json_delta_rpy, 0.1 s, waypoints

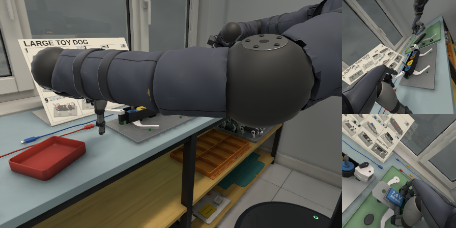R 471 -233 821, 0 0 -100, 90 -43 0, 18, tips 17 23 107, 17 68 108, 6 45 63, -10 42 56, -22 42 51. L 645 219 817, 9 -36 -93, -22 90 -37, 71, tips 16 12 123, 16 -104 124, 6 -43 74, -10 -40 66, -21 -39 59. Base. Camera 337 670 1024, 27 -89 -37, -96 -29 2

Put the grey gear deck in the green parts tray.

{"right": {"position": {"x": -59.0, "y": -80.7, "z": -30.0}, "rotation": {"roll": -0.1, "pitch": 0.2, "yaw": 0.9}, "grip": 0.04, "thumb": {"thumb_x": 0.3, "thumb_y": 11.8, "thumb_z": -5.0}, "index": {"index_x": 2.1, "index_y": -12.7, "index_z": -5.2}, "middle": {"middle_x": 0.0, "middle_y": 0.0, "middle_z": -0.1}, "ring": {"ring_x": -0.1, "ring_y": 0.2, "ring_z": -0.1}, "little": {"little_x": 1.1, "little_y": -1.8, "little_z": 1.4}}, "left": {"position": {"x": 0.0, "y": 0.0, "z": -0.5}, "rotation": {"roll": -0.1, "pitch": 0.2, "yaw": 0.4}, "thumb": {"thumb_x": -0.1, "thumb_y": 0.1, "thumb_z": 0.0}, "index": {"index_x": 0.9, "index_y": -1.5, "index_z": 0.0}, "middle": {"middle_x": 0.2, "middle_y": 0.3, "middle_z": 0.1}, "ring": {"ring_x": -0.1, "ring_y": 0.5, "ring_z": -1.3}, "little": {"little_x": 0.3, "little_y": -0.1, "little_z": 0.0}}}
